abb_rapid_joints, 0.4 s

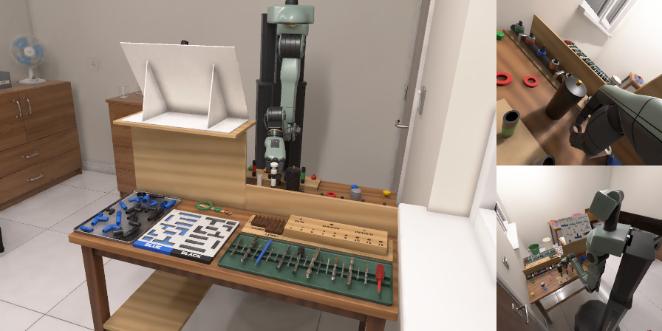R joints 22 0 122 6 -86 -9, 525 -138 51, 0 -1 -100, 98 -21 0, 8, tips 20 38 148, 21 78 150, 8 52 83, -13 48 73. Torso joints 610. Base. Camera 1927 -451 642, -93 13 -35, 13 99 2
MoveAbsJ [22.1,-0.1,122.4,5.8,-85.5,-8.5], vmax, fine, tool0;
g_MoveTo 8.0;
Set_thumb [19.6,38.0,148.2];
Set_index [20.8,78.0,150.1];
Set_middle [8.3,52.2,82.8];
Set_ring [-13.3,48.2,73.2];
Set_torso [610.4];
Set_base [0.0,0.0,0.0];

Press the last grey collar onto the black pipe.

MoveAbsJ [17.9,8.9,129.6,2.8,-101.8,-3.6], vmax, fine, tool0;
g_MoveTo 0.0;
Set_thumb [20.5,48.7,145.1];
Set_index [22.4,66.4,147.1];
Set_middle [8.3,52.4,76.9];
Set_ring [-13.3,49.3,69.8];
Set_base [-0.2,0.0,0.0];
